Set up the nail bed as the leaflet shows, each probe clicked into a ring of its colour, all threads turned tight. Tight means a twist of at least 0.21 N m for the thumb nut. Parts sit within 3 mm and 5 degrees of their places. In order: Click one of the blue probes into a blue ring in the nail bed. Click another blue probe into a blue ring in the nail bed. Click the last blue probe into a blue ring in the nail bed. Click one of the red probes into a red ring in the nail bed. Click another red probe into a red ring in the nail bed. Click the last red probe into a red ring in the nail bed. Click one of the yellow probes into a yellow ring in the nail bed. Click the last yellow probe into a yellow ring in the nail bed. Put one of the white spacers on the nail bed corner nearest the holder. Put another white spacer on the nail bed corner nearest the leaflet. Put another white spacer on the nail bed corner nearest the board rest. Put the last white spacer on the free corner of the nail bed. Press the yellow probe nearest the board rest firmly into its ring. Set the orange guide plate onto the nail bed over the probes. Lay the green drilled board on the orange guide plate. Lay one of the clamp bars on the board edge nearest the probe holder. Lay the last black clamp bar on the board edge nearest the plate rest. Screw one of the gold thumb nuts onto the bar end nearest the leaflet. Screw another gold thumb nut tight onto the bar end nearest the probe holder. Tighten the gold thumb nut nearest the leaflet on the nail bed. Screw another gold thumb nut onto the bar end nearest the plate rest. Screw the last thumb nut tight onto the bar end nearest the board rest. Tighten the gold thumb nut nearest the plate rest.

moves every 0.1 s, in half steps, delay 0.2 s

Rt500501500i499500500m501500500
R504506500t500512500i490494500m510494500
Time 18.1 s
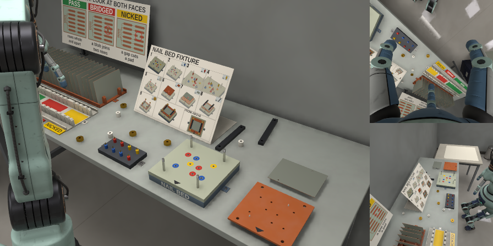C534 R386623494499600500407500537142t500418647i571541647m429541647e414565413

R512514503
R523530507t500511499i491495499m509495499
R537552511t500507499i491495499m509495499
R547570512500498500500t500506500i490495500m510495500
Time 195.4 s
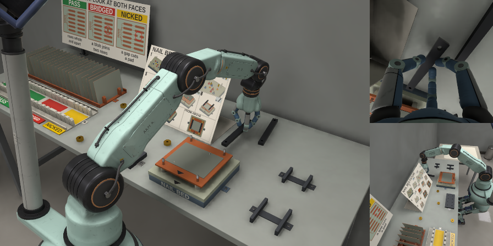C534 R550701536492600506578510438021t500478647i511511645m487511644e494612476

R500484500
R497468496i495489495m504494497
R483458472
R466452447500498502500
R448452429498498502500
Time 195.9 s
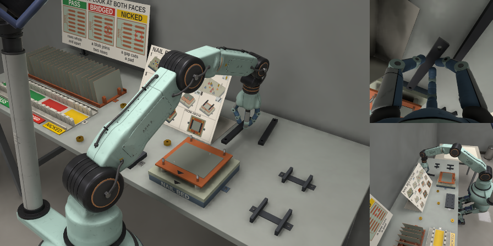C534 R549697535492600506578510438021t500478647i511511645m487511644e493611475

R437458424498498502500
R426460432498498502500
R418460443498498502500
R409460452498498504500
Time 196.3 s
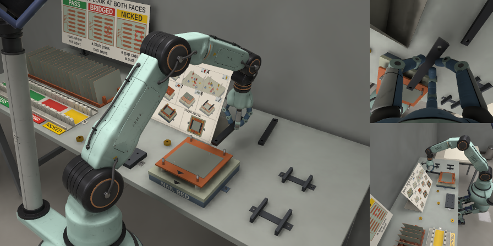C534 R538687520492600506578510439021t500478647i511511645m487511644e484593465

R406460458498498504500
R406460462498498504500i496488496m503493498
R402460464
R402468464496498503500
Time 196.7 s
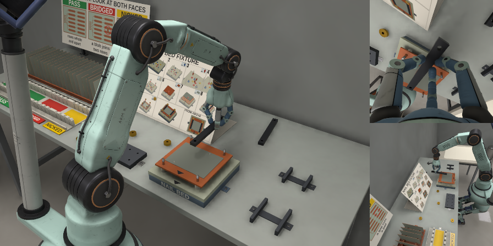C534 R518678510491599505579510440021t500478647i511511645m487510644e470579455

R403482466496496503500
R427520475i493492495m505494496
R457554487498498504500
R482558496
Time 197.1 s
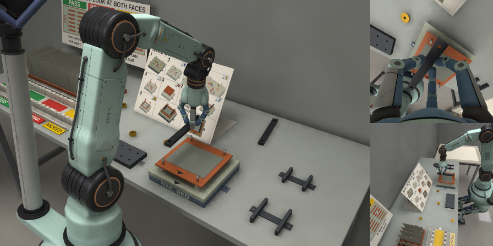C534 R498673503490599503580510441021t500477647i512510645m487510644e456570443

R494542499
R498520500m502495499
hold
hold
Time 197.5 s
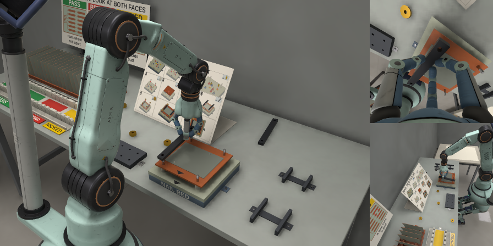C534 R494684502488599502580511442019t500477647i511511644m489510642e456571445

hold
hold
Ri495490496
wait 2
R500504500496498500500
R500506502490498501500
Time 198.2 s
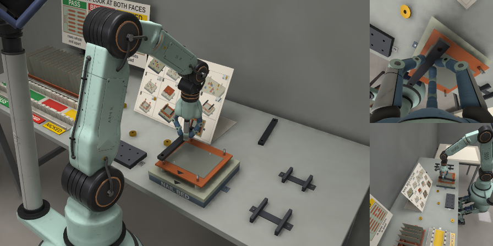C534 R494684502488599502580511442019t500477647i511511644m489510643e457571446

R500510504486498502500i495489495m501495499
R501512504486496500500
R502514502492498501500
R500516500496500501500
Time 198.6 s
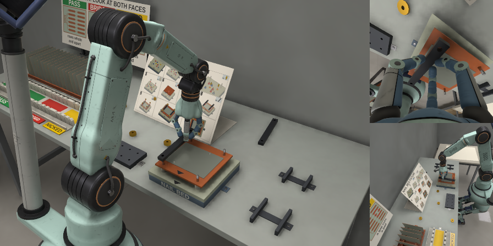C534 R494686502487599494581507442019t500477647i511511644m489510643e459572449

R500516500
R500514500
R500508500
R500504500i496488495m500495499
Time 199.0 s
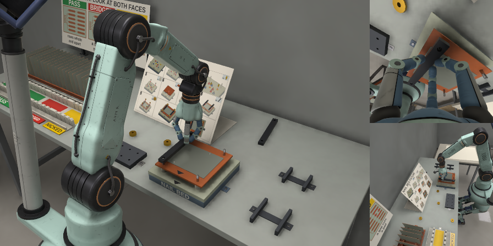C534 R494689502487599491582505443019t500477647i511510644m489510643e461574452

hold
hold
R500500502
R500502502
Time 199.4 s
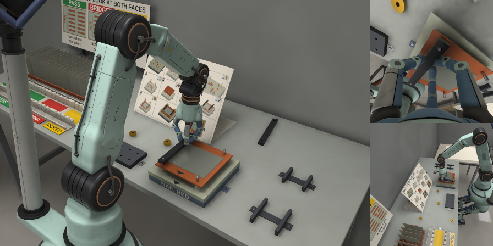C534 R494690502487599491582505442019t500477647i511510644m489510643e461575453

R498502500
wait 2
R500502498
R502502498
R502502500t500513494m499495499
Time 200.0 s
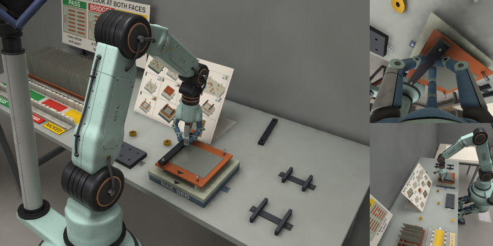C534 R494690502487599491582505442019t500477647i511510644m489509643e461575453

R500506502
R500512502
R500512502
R500508500
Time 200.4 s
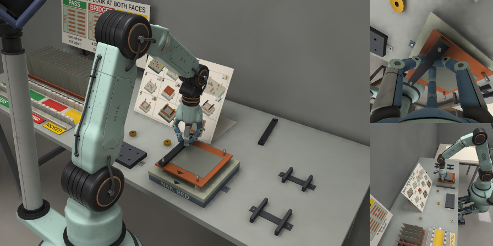C534 R494691502487599491582505443019t500477647i511510644m489509643e461575453

hold
Ri497488495m499496500
hold
hold
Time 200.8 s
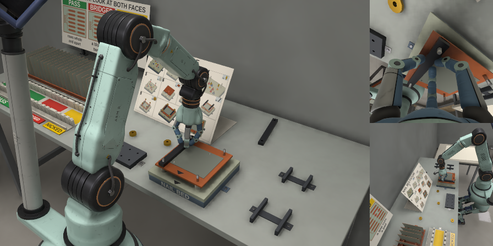C534 R494693502487599491582505442019t500477647i511510644m489509643e462575454

Rt500507497i497495498m499498500
Rt500499500i499500500m500499500
Rt500498500i502501500m498501500
Rt500496500i504502500m496502500
Rt500494500i510504501m491504502
Ri513504502m490504503
Rt500498500i510502502m491503503
Rm494502502
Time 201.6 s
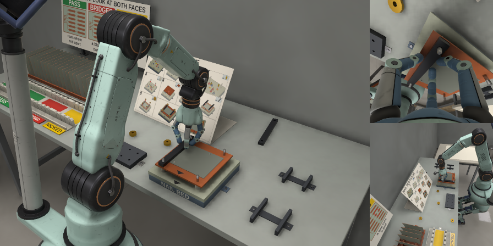C534 R494693502487599491582505443031t500471647i516513645m484512644e462575454

R500498500i505500501m496501501
R500496500t500501500i505500502
R500482500
R500462500i501500500
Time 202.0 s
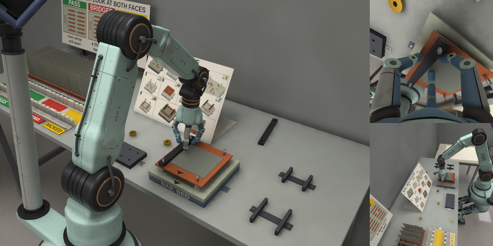C534 R494692502487599491582505443041t500470647i524514646m476514646e462575454

R500454500i499500500
R500462500i499500499
R500476500
R500490500
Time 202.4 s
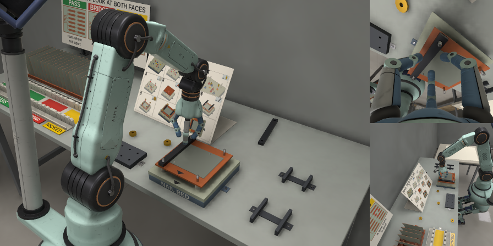C534 R494685502487599491582506443042t500471647i526514647m476514646e460573451

hold
hold
hold
B503496500
B508488500
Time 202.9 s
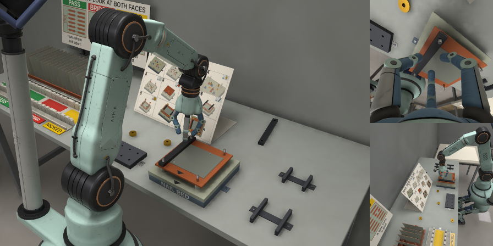C534 R494683502487599491582506443042t500471647i525514646m476514646e459573449

B514479500
B518473500
B519471500
B518472500
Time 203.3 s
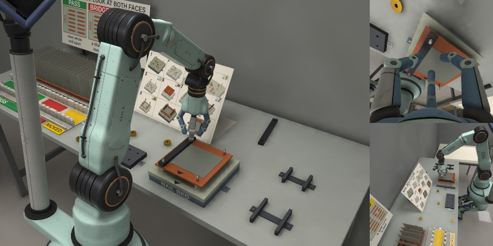C534 R501683501487599491582505443042t500471647i525514646m476514646e464573449

B515476500
B511483500
B506492500
hold
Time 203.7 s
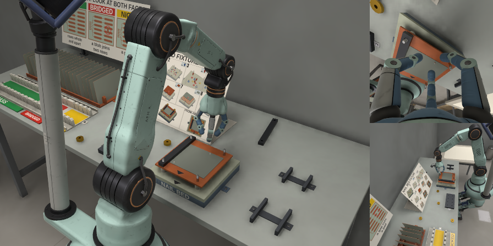C534 R515683500487599491582506443042t500471647i525514646m476514646e479573448

hold
hold
hold
hold
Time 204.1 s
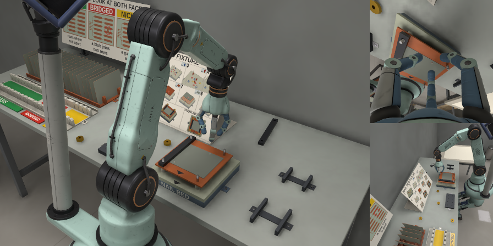C534 R516683501487599491582505443042t500471647i525514646m476514646e481573448

hold
R509500507t500498499i502502500m497501500
R522502515502498498500
R543508530502498496500t500498500
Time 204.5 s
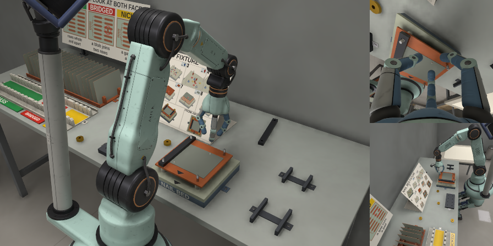C534 R516683501487599491582506443042t500471647i525514646m476514646e481573448

R559514542502498496500m499501500
R570520549502496496500
R578522554505496495500
R580524556505496495500
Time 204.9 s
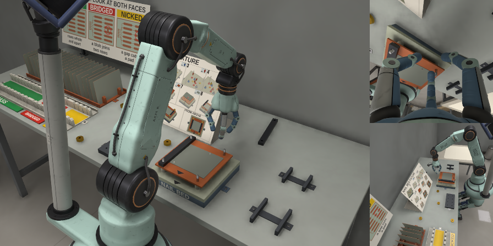C534 R527685508489599492583505444047t500469647i527516646m473515646e486576454

R580524556505496495500
R582524557505496495500
R580524556505496493500
R580524556505498493500
